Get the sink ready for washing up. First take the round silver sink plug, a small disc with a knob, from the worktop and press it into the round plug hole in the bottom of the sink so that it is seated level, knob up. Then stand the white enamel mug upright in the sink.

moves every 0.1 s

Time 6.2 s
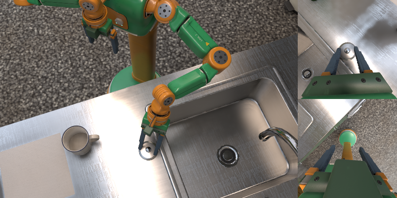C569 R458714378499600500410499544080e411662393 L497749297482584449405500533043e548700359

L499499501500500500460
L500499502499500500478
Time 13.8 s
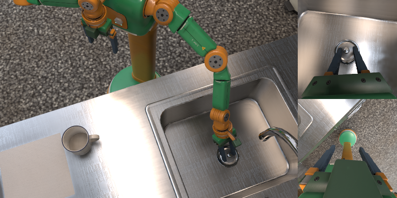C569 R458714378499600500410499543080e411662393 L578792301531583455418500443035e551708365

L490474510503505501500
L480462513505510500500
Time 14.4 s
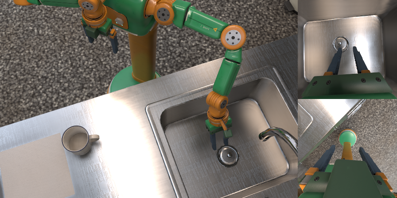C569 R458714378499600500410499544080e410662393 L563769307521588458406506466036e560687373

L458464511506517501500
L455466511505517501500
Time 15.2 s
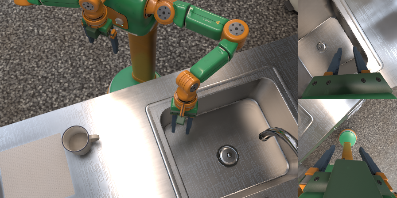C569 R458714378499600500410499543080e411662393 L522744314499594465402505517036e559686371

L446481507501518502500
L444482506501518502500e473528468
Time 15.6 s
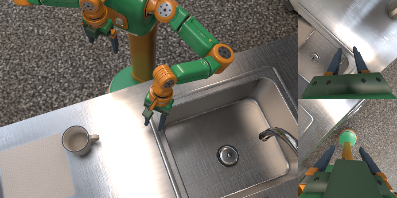C569 R458714378499600500410499543080e411662393 L498736316488594469409502542036e547698357

L445487505498517501500
L444487505498518502500e459502477
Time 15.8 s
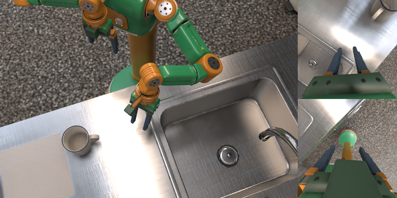C569 R458714378499600500410499543080e411662393 L487734316484594470415502553036e538700351

L444487505497518502500e463496482
L445488504496517502500e461493485
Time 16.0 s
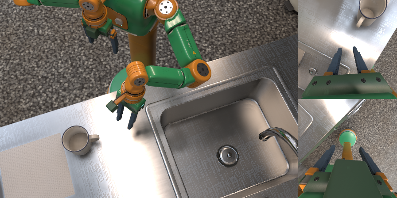C569 R458714378499600500410499544080e411661393 L475731317479593471423503564036e530700347

L444488504496517502500
L444488504495518503500
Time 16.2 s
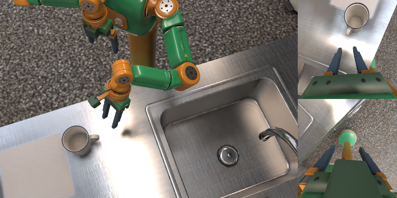C569 R458714378499600500410499544080e411662393 L463729317475593472432504573036e521698344

L444488504494518504500
L448489503494516504500
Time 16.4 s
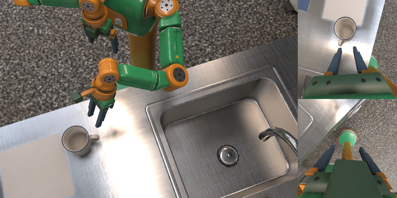C569 R458714378499600500410499543080e411662393 L451727318470591472442506581036e512697343

L452490503494514503500
L463494502495511503500
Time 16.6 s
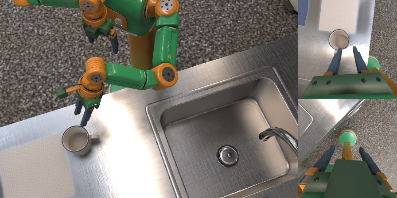C569 R458714378499600500410499544080e411662393 L440725318465590472451508587036e505695343

L475499501497508503500
L488501500498504502500
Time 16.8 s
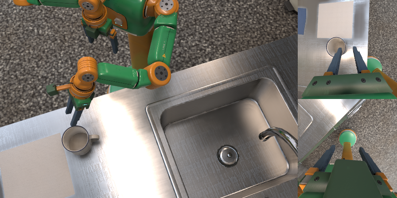C569 R458714378499600500410499544080e411662393 L434724318462589473456509589036e501694343

hold
hold
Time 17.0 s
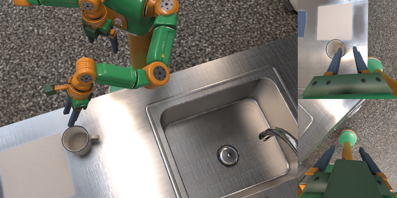C569 R458714378499600500410499543080e411662393 L433724318462588472457510590036e501694343

hold
hold
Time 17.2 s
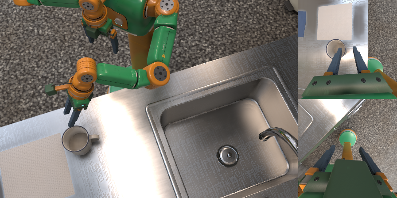C569 R458714378499600500410499543080e411662393 L434724318461588472457510590036e501695343

hold
L500510494
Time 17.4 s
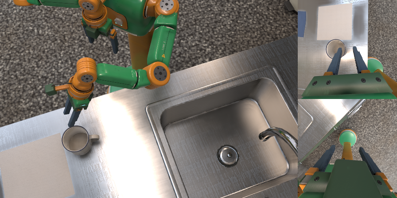C569 R458714378499600500410499543080e411662393 L433725317461588472457510590036e501695343

L500521488
L498528488
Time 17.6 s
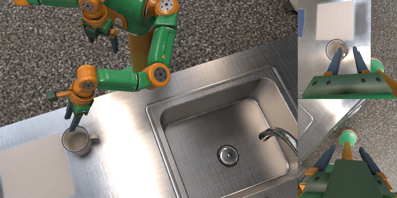C569 R458714378499600500410499543080e411662393 L433731314461588472457509590036e502697343

L497529491
L496524495500501500500
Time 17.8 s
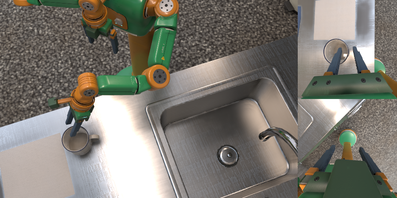C569 R458714378499600500410499544080e411662393 L433737312462588473457509590036e501700344

L497517498
L498509500
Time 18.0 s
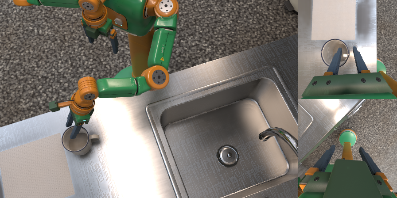C569 R458714378499600500410499544080e411662393 L432740311461588473458509590036e501701344

hold
hold
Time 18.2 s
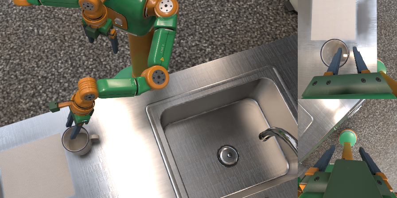C569 R458714378499600500410499543080e411662393 L432740311461588473458509590036e501702344

L500499502500500501464
hold
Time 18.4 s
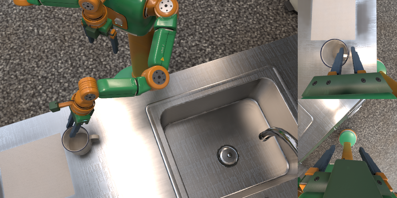C569 R458714378499600500410499543080e411662393 L432740312461588473458509590013e501702344

hold
hold
